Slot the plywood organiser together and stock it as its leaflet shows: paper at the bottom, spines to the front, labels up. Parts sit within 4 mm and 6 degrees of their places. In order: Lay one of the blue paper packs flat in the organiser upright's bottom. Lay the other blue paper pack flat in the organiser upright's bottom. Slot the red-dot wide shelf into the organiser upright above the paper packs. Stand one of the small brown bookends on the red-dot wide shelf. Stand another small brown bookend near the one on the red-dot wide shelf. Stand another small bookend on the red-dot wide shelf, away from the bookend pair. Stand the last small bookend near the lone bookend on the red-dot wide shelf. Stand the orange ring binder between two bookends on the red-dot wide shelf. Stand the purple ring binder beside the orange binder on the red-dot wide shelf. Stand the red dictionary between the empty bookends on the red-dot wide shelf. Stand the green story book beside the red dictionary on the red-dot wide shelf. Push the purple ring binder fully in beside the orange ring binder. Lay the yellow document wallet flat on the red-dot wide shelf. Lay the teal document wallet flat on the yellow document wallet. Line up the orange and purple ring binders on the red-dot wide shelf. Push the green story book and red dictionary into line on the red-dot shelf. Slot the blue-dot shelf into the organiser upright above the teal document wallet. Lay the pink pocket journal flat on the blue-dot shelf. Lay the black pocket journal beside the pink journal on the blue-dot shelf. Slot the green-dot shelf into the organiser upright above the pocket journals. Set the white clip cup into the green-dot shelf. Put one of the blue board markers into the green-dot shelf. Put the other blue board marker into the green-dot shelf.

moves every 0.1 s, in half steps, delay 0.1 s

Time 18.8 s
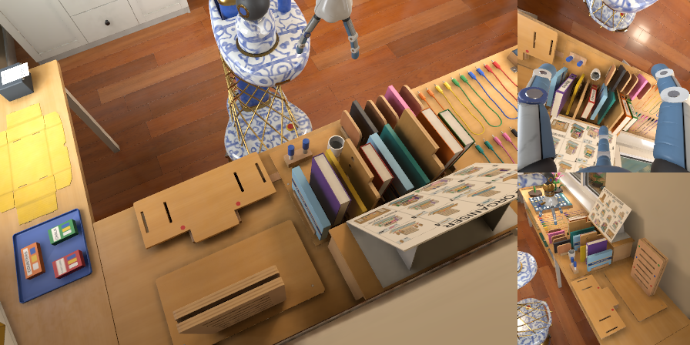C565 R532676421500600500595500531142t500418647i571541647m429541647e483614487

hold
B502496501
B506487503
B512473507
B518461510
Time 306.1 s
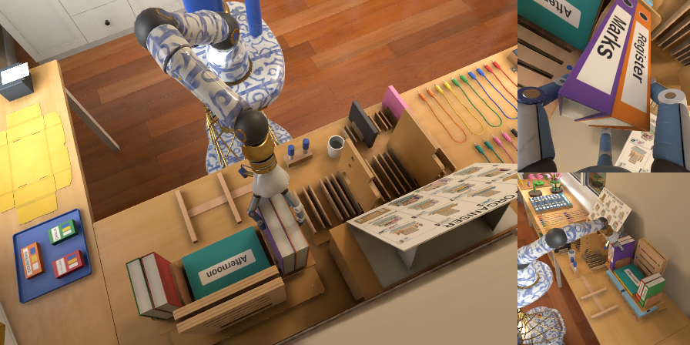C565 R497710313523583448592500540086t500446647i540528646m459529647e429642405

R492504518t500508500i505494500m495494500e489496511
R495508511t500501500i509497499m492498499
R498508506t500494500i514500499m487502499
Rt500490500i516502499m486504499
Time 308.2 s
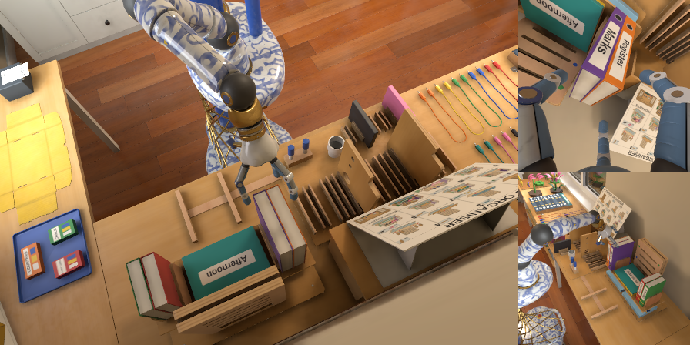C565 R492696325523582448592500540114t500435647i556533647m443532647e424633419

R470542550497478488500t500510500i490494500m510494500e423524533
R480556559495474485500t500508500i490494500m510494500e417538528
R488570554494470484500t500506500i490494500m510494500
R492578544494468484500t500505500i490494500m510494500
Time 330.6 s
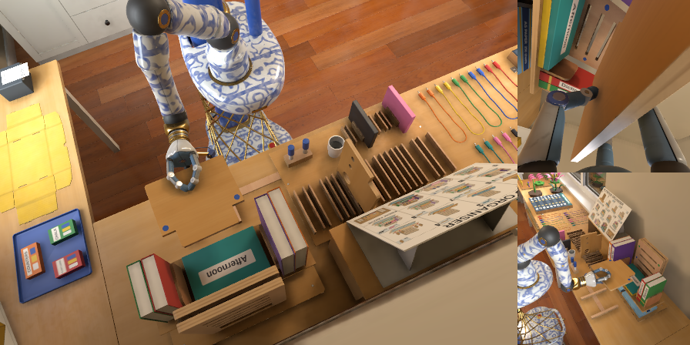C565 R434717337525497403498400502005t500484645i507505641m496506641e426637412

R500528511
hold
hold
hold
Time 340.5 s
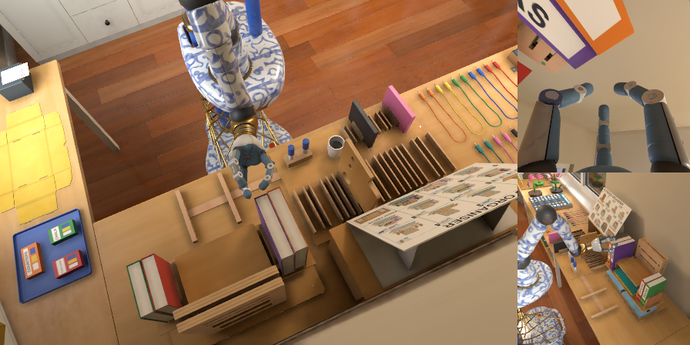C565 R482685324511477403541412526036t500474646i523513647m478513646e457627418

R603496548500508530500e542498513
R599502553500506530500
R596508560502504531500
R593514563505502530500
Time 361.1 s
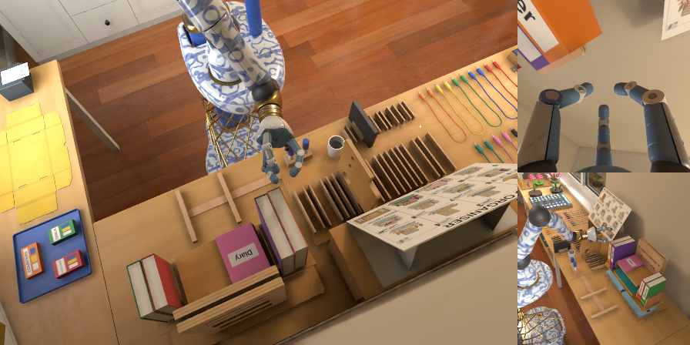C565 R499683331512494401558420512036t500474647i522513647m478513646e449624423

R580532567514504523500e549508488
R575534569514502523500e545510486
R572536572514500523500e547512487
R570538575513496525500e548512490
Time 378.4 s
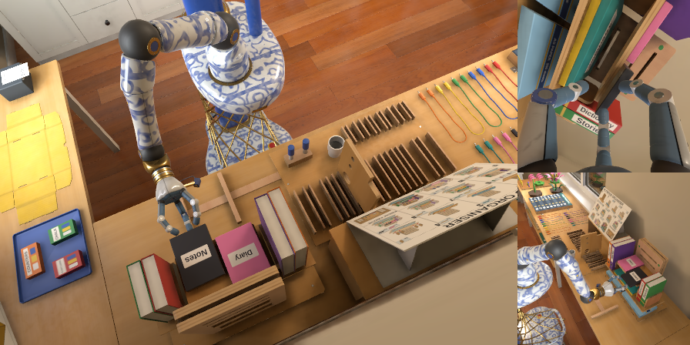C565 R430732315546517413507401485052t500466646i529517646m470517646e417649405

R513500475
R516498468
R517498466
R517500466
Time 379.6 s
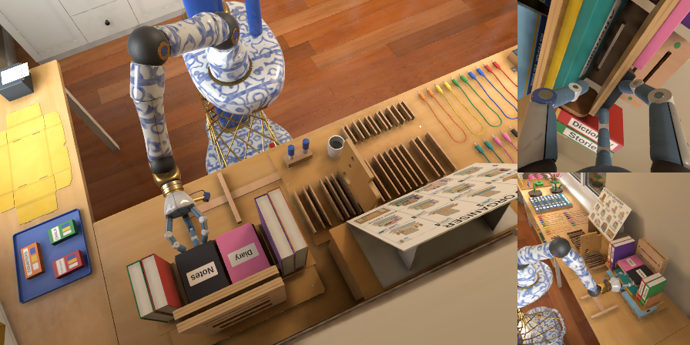C565 R436733304540519410508402482052t500466646i529517646m470517647e422650401

hold
hold
hold
hold
R497490523501500503500t500501500i499499500m502498499
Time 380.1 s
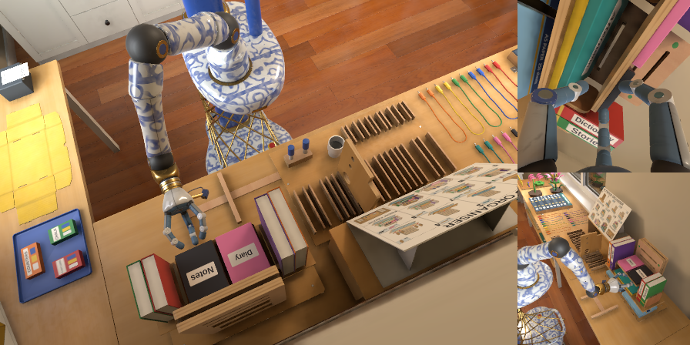C565 R435733306540519410508402482052t500466646i529517646m470517647e421650401

R498482547502498505500t500505499i493495498m508495497
R523480560506496516500t500504500i496497500m505497500
R552484557510494528500t500506501i495497501m505497501
R572486556511492535500t500503501i498499501m502499501
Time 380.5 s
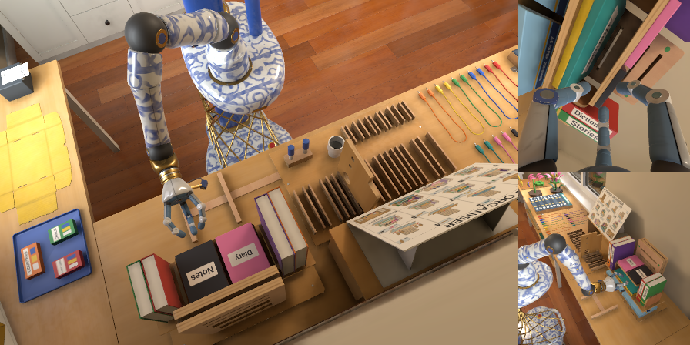C565 R435730313539523411513403480042t500470646i525514645m475514645e423643406

R578488557511490535500t500504500i496498500m504498500
R582490557509490534500i498499499m502499499
R588492553507488535500t500508497i490494496m510494496
R594498550504486536500t500502500i499499500m501499500
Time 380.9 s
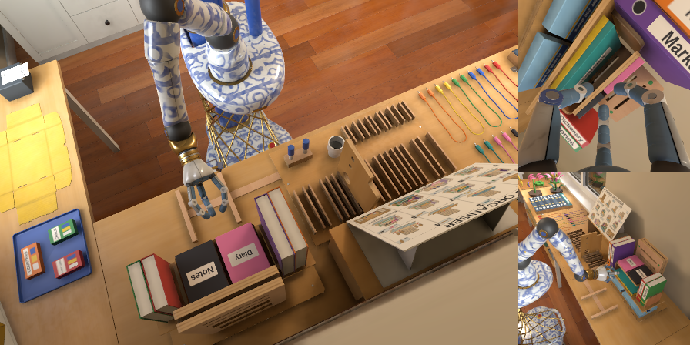C565 R451728325537539416538411475035t500474646i522513646m478513646e437631415

R597502548503484534500t500503499i496498499m504498499
R601504545501482533500t500510497i488493495m511493495
R601506543499482532500t500500501i500500501m500500501
R604508542498484530500t500505499i494497498m506497498
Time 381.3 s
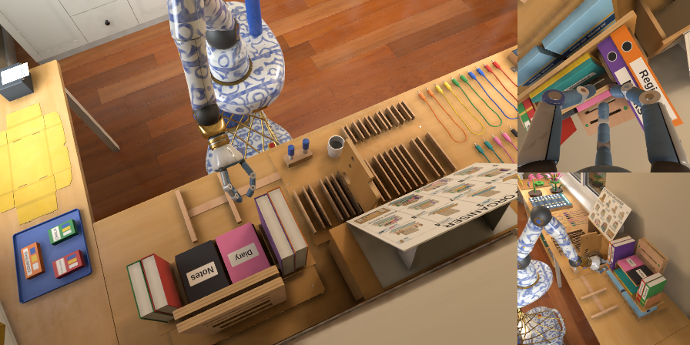C565 R471728336534550420562424480020t500480645i515509644m485509644e450624423

R605510538495484528500t500494503i508505504m492505504
R604512535491482527500
R604514537490482524500
R603516539488482523500t500498500
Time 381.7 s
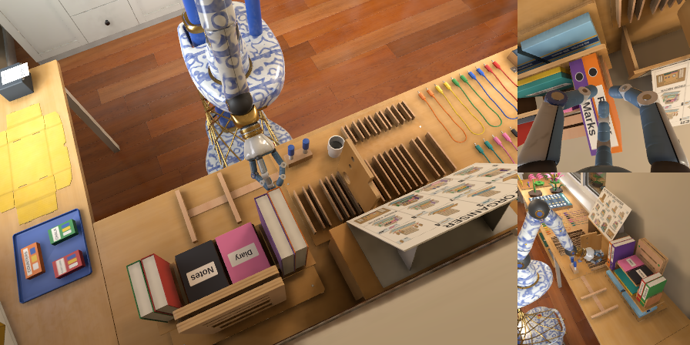C565 R493730344533554422579439491024t500479646i517510646m483510646e462623426

R602516541484482523500
R598516546480484522500
R592516554478484521500
R577518569476484520500
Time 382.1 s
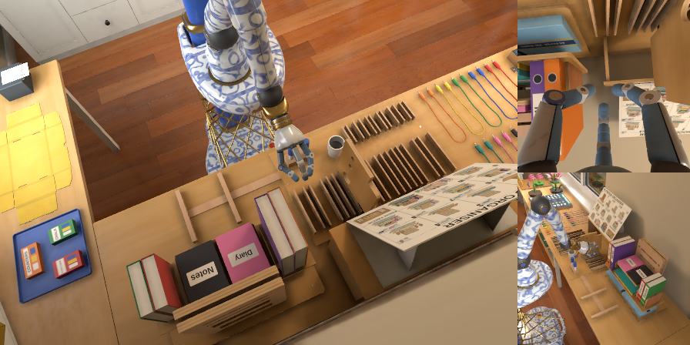C565 R514734352534550421588453508029t500477646i519511647m480511647e477625426

R561520582474484520500
R542526591473486519500
R525526580473490517500
R511516546
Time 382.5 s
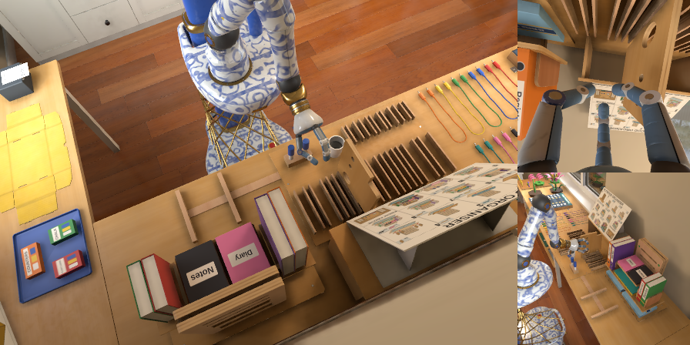C565 R527737366536542417592468524029t500477646i520511647m480511647e493631428

R503506512495498502500
R500500500
hold
R501500503500500500500
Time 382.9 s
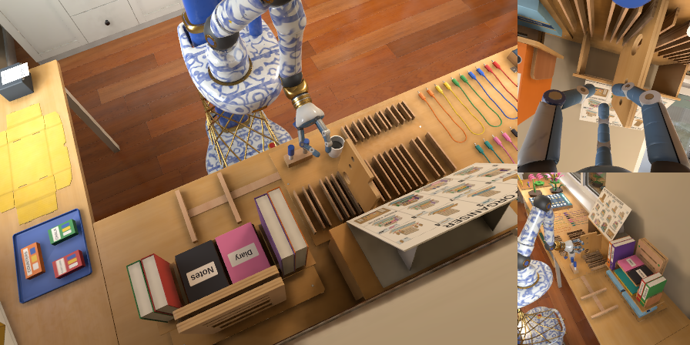C565 R529739374537536414592476530029t500477646i520511647m480511647e499635428

R509504510494498504500
R520512524486496507500e538532499
R531520535478496510500
R535526541474496511500
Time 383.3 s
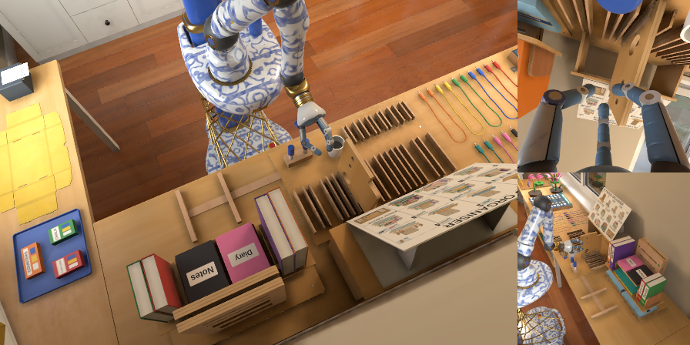C565 R532740377537533413593480532029t500477646i520511647m480511647e503638428

R537532540473494512500
R538536533476494511500
R531532524481496509500
R521524517486496507500
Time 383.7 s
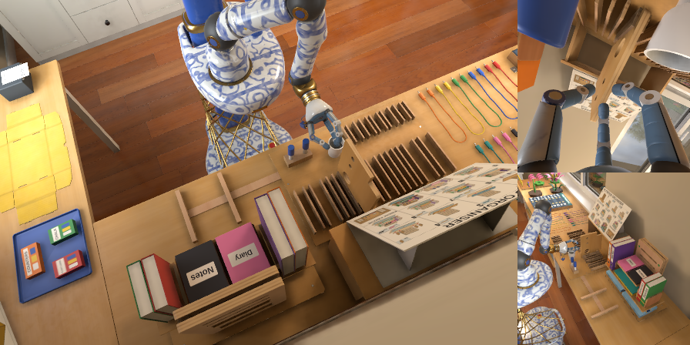C565 R539746385539520410592495538029t500477646i520511647m480511647e518653432

R509512508492498503500
R503504503
R500500500
hold
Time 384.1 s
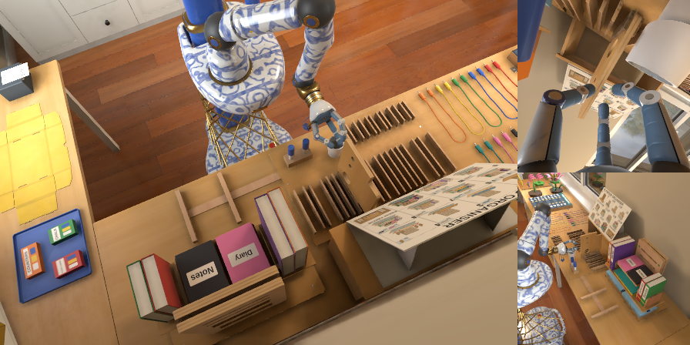C565 R542749387539515409592500540029t500477646i520511647m480511647e523659434

hold
R509500478499500502500
R521500457497500501500
R524504443497502501500
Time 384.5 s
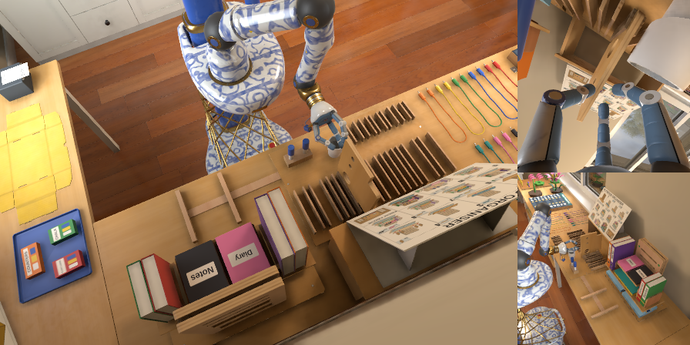C565 R543749385539515409592501540029t500477646i520511647m480511647e523659433

R525508441
R525512441e493512471
R524514443
R523514447
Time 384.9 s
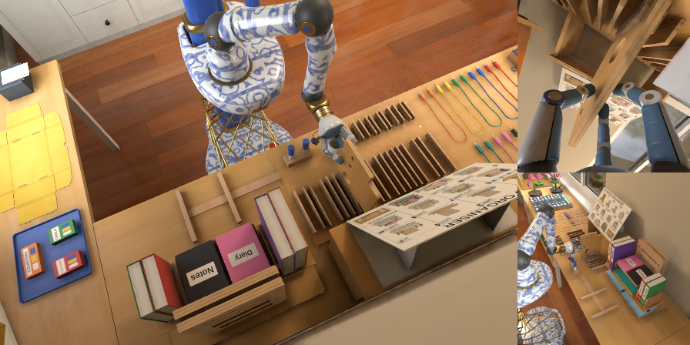C565 R549752372538513409592502539029t500477646i520511647m480511647e522661428

R519510454
R515508461
R513504469
R507502483
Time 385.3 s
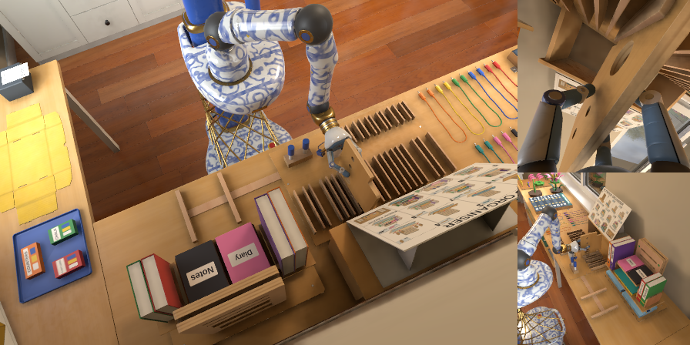C565 R553754362538514409592502539029t500477646i520511647m480511647e521664424

hold
hold
R500500500t500502500i497498500m503498500
Rt500502499i496498498m504498498
Rt500510496i487492494m513493494
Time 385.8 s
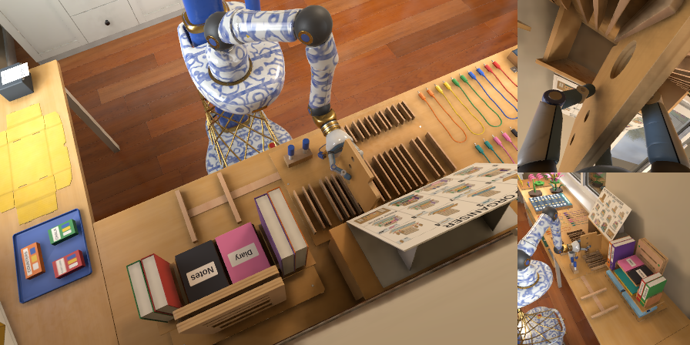C565 R554754361538514409592502539029t500478646i519511647m481511647e521664424

Rt500501500i499499500m501500500
Rt500506498i492495497m508495497
Rt500512495i487492492m512492493
Rt500517491i480488486m520488486
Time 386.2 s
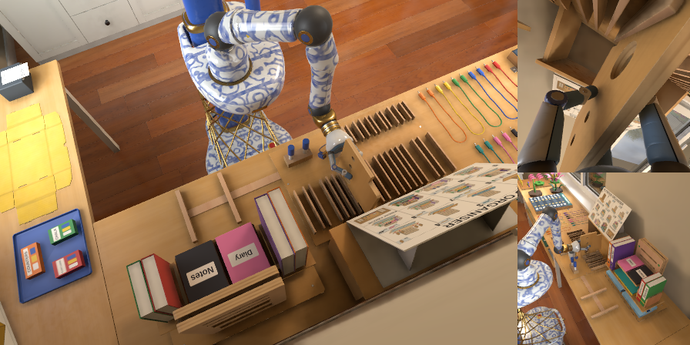C565 R554754361538514409592502539016t500482645i513508645m487508644e521664424

Rt500518490i483488487m517488487
Rt500521489i485487489m515488489
Ri486487489m514487489
hold
Ri486486489
hold
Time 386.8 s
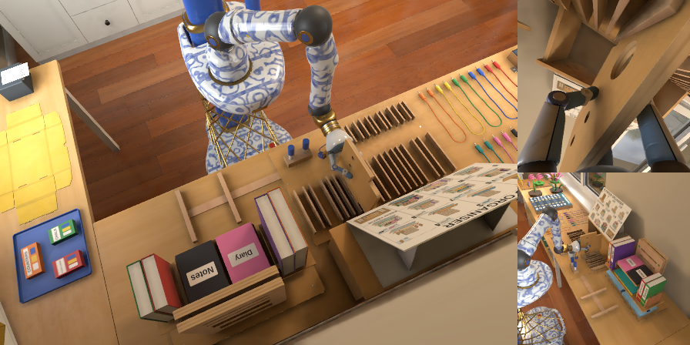C565 R554754361538514409592502539006t500484645i505506642m494506642e521664424

hold
R498478504t500521488i487485488m513486488
R497456507
R498438506
R501436503
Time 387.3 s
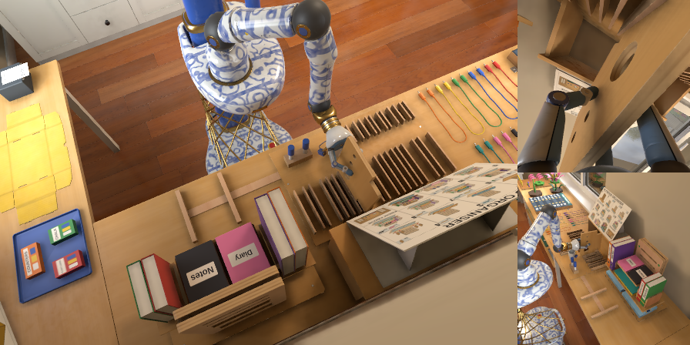C565 R553749362538514409592502539006t500484645i505506642m494506642e520660425

R500444504t500522487i488484488m512485489
R497456507498500499500
R498476506
R500490500t500521488i489484489
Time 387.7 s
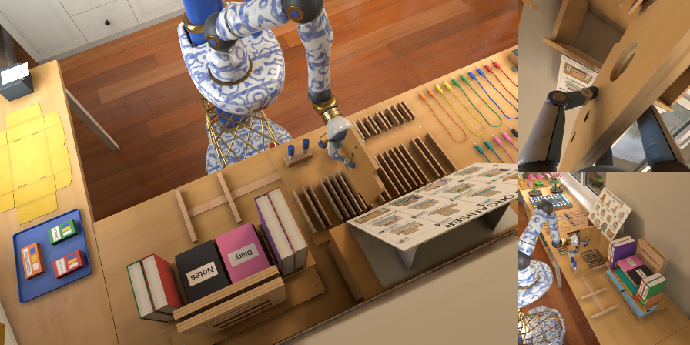C565 R553738363538514409592502539005t500484645i506506642m494506642e515650429

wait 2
Rm511485489
hold
Rt500522487i490484490m510485490
hold
R497494501
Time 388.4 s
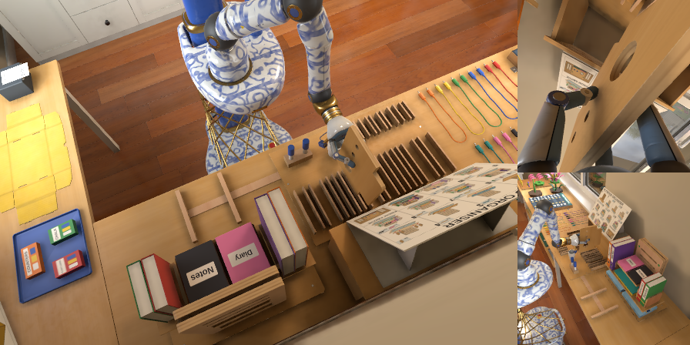C565 R553738362538514409592502539005t500483645i506505642m494506642e514649429

R488474497501500492500
R479450493505500483500i491484490m509484491
R467426486509500473500e438438498
R460412481511500470500e421428501
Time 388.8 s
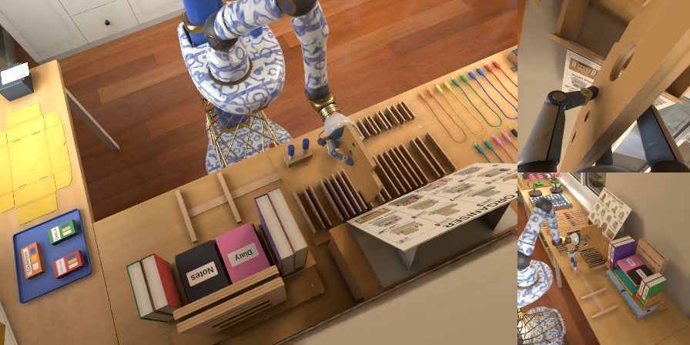C565 R550731362540513409592493539005t500483645i506505642m494505642e511645429

R455406472511500468500i492483491
R451408466510500467500
R448414458510500467500
R447420451511500470500t500523486i492484491m507484491
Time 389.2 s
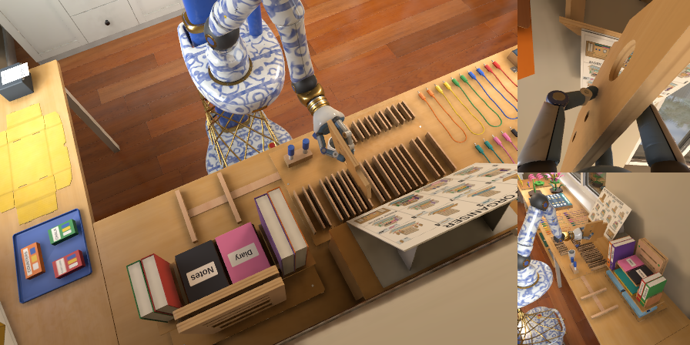C565 R541712355542511410587468537005t500483645i506505642m494505642e493630431

R443424445511502470500
R438430441511502470500
R434438441509500469500i493484491
R429444442510500467500
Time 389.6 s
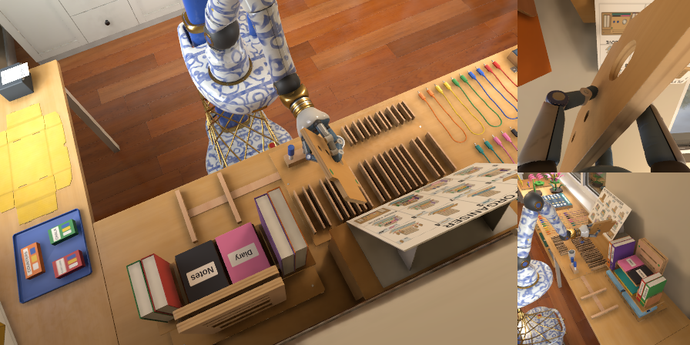C565 R529697344544509411578447533005t500483645i506505642m494505643e478622434

R422450443511500468500
R419456446511500468500i494484492m506484492
R412460452512502466500
R407464458512502466500
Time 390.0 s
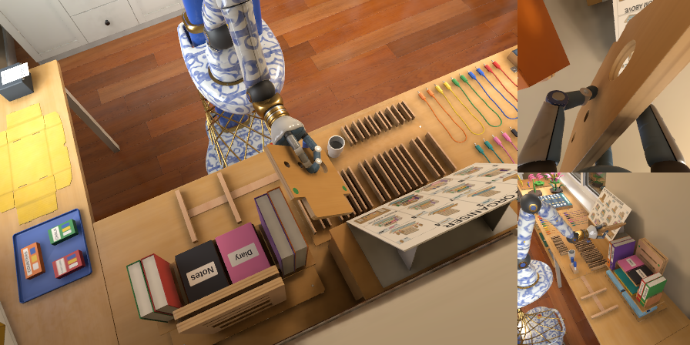C565 R512687332546506411563427528006t500482645i506504642m494504643e468619435

R402470469510502465500
R397476476510502465500
R397480482512500466500t500524485i495484492m505484492
R395484491511500468500
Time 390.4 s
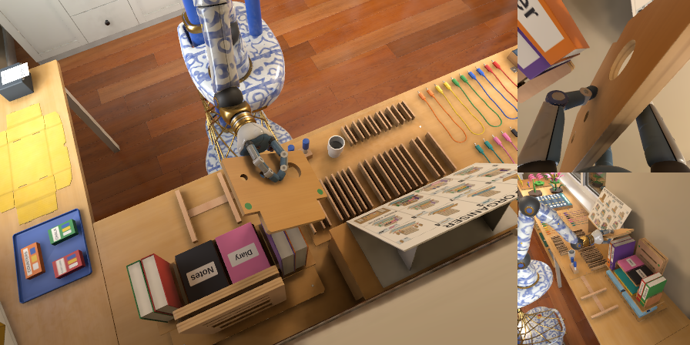C565 R491682326546503411543412520006t500482645i506504642m494504643e460618435

R394492499511500468500
R394500505511502470500
R396510510510502472500
R398522515508500475500
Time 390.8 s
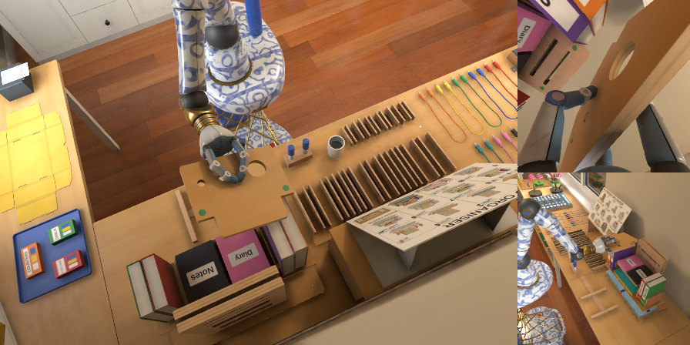C565 R469680326546500411522403512006t500482645i506504642m494504643e454619434

R400534516508500477500
R405542519507502479500
R416550519505502483500
R426554516504500486500
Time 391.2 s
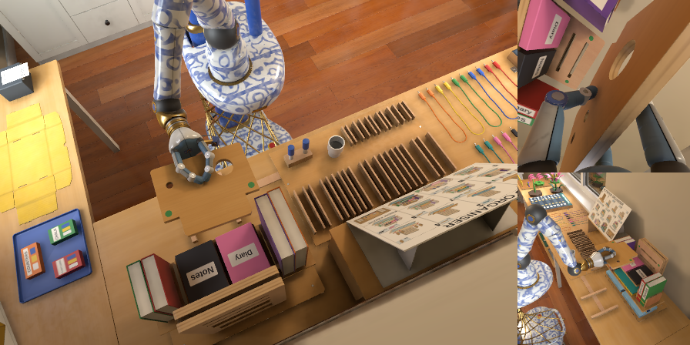C565 R449688330545498411505400506006t500482645i506504642m494504642e447622427

R444550513503500488500
R461538510501500492500
R481520505
hold
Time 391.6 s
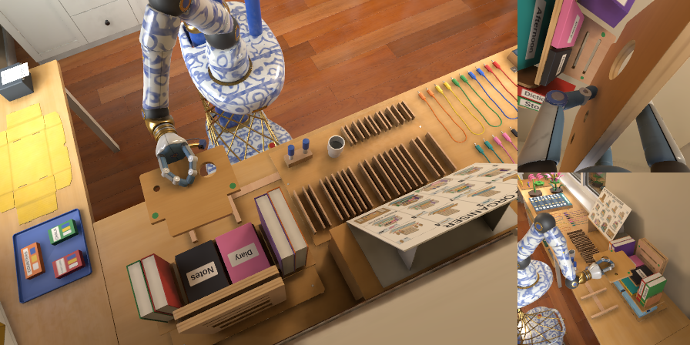C565 R438698333545496411498400504006t500482645i506504642m494504643e440629417

R502498501t500525484i496485493m504485492
hold
hold
hold
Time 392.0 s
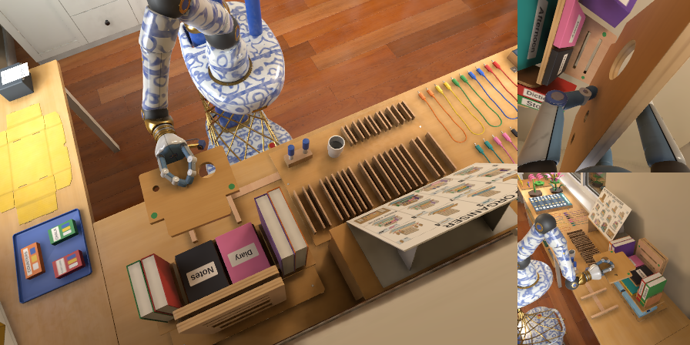C565 R438698333545496411498400504006t500482645i506504642m494504642e439629416

R508512477503496499500
R516524452504494500500
R525528435502494501500
R530522430500496500500
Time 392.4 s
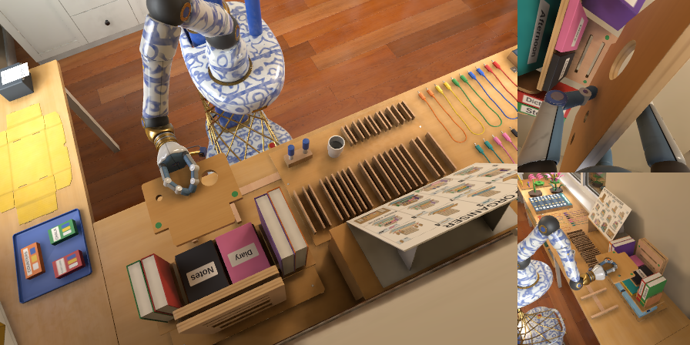C565 R440701326548498412498400502006t500482645i506504642m494504642e439632413

R532514429
R531508426
R531504426
R533502427
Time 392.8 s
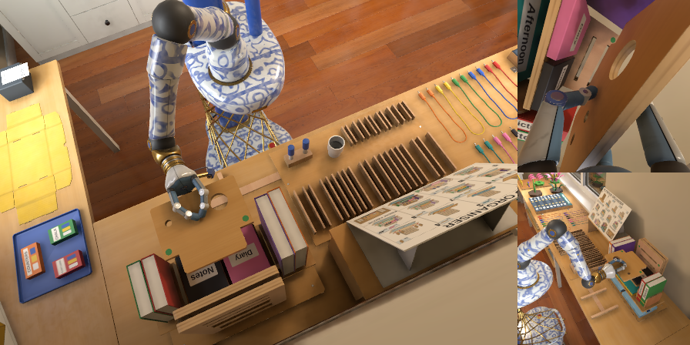C565 R447704311550498413498400502006t500482645i506504642m494504642e441638405

R528502438
R522500453
R511498474
R504498491
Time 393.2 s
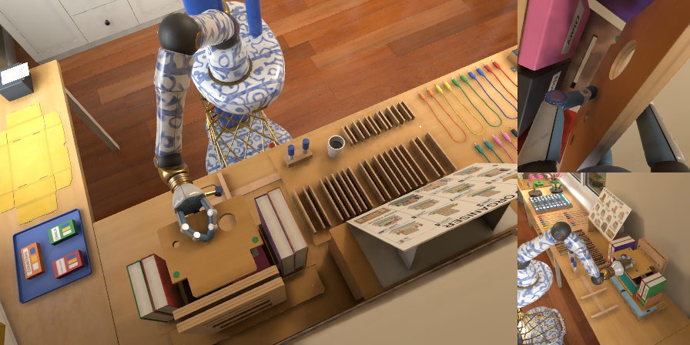C565 R452705299550498413498400502006t500482645i506504642m494504642e443643400

hold
hold
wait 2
R502496496
R501494492
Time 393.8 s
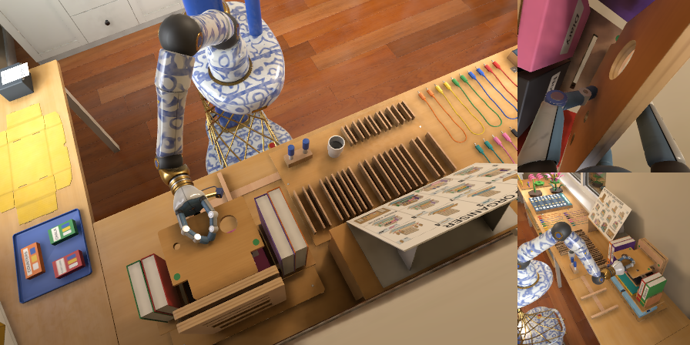C565 R452705299549498413498400502006t500482645i506504642m494504642e444643399

R504492491
R504492491
R504494491
R504496491
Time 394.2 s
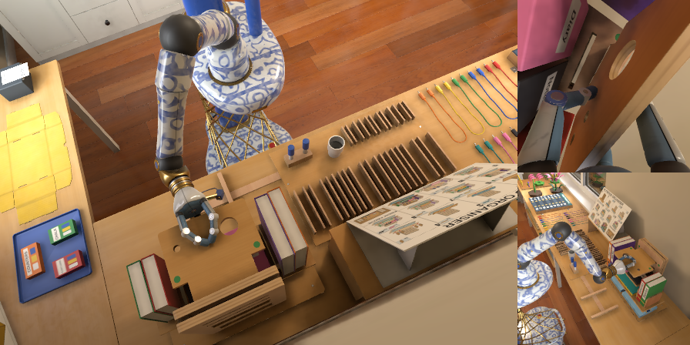C565 R453704297549498413498400502006t500482645i506504642m494504642e444643399

R504498491
R504498491
R504498491
R505498487t500521490i482490486m517490486
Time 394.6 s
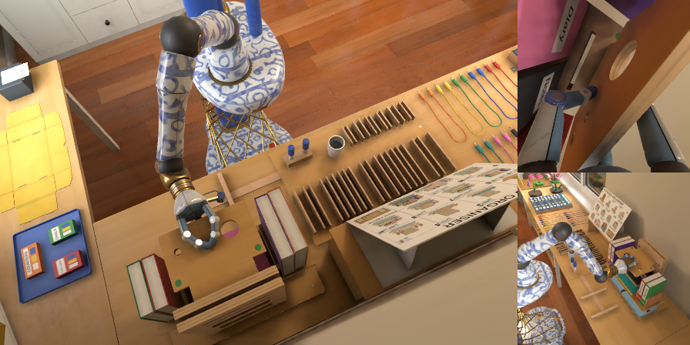C565 R453704295549498413498400502006t500482644i506504642m494504642e444644399

R508500486
R508500486
R507498488
R505498487
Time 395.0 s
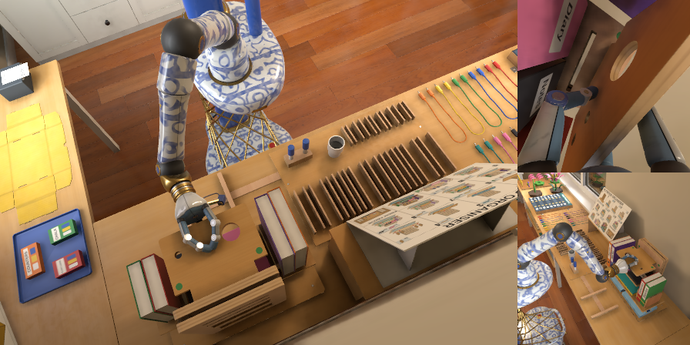C565 R454704293549498413499400501005t500483645i505505642m494505642e445645398

R506498485
R508498486
R508498486
R508498486
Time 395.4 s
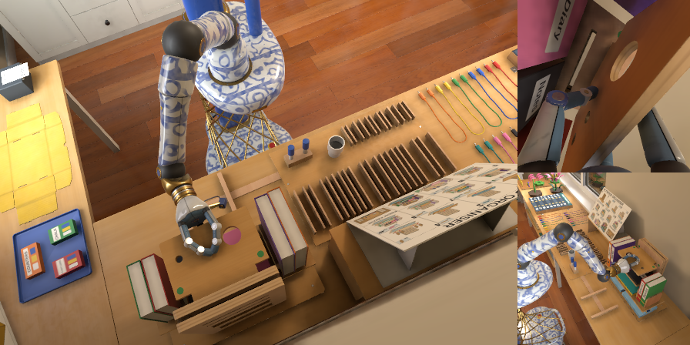C565 R455704291549498413499400501005t500483645i505505642m494505642e445646397

R508498486
R508498486
R509496484
R510496482
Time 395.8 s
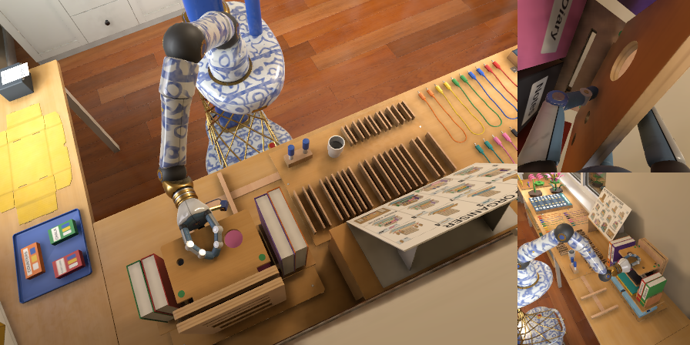C565 R456704289549498413499400501005t500483645i505505642m495505642e446646396

R510496482
R501498503
hold
Rt500521489
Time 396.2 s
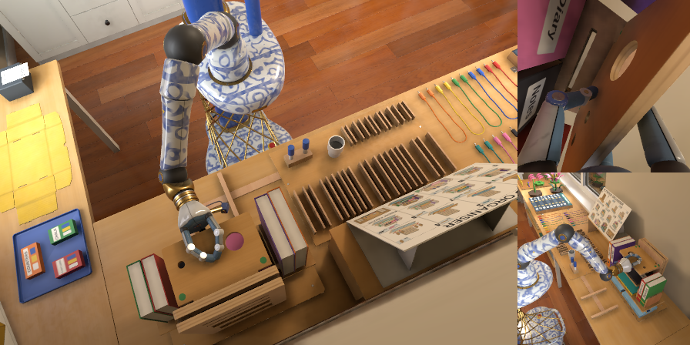C565 R456704288549498413499400501005t500483645i505505642m494505642e446647396

R499496502500500500500
hold
hold
R501496503498500499500
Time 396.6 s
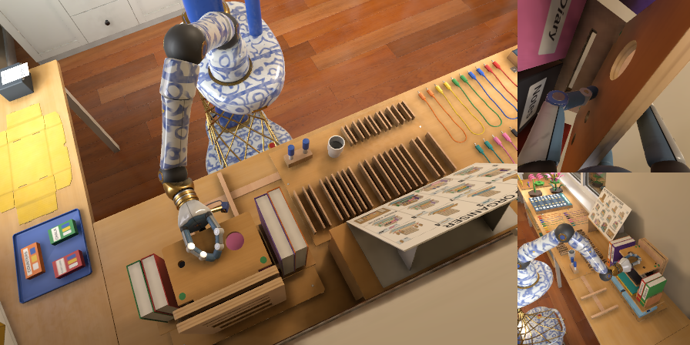C565 R457704288549499413499400501005t500483645i505505642m495505642e446647396

R501498503496500498500
R502498501
R502498496496500498500
R504498491
